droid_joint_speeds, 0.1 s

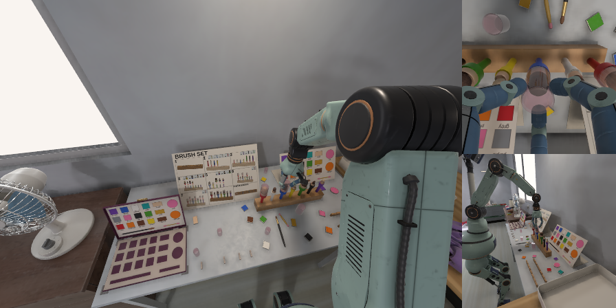R joints 18 22 104 3 47 -79, 439 -146 153, -2 -1 -100, 50 86 -2, 29, tips 0 -24 146, 19 11 147, -19 11 146. Torso joints 255. Base. Camera 56 193 730, 73 -15 -67, -20 -98 0

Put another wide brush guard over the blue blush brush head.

[0.00, 0.01, 0.01, 0.00, -0.02, 0.00, 0.80, 0.000, -0.084, 0.031, 0.101, 0.070, 0.041, -0.086, 0.058, 0.033, 0.000, 0.000, 0.000, 0.00]
